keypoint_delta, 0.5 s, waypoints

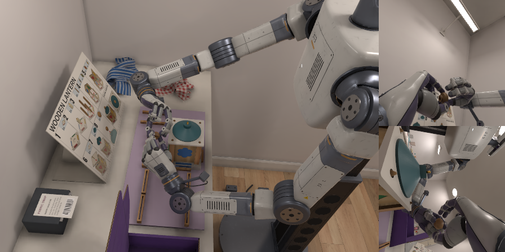R -43 779 706, -11 39 -92, 78 -54 -32, 42, tips 15 18 124, 23 75 125, 6 75 125, -10 40 66, -21 39 59. L -44 782 694, -23 -4 97, 61 77 17, 11, tips 15 -27 124, 15 -63 125, 7 -44 68, -9 -40 60, -20 -38 54. Base. Camera 997, 6 72 69, 100 -8 0

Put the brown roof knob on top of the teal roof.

R500501499513490494486510505t500507500i500490500m500490500r500500499l500500500 L500499500493492498507509502t502484495i503516494m500500500r500500500l501500500 B500499500
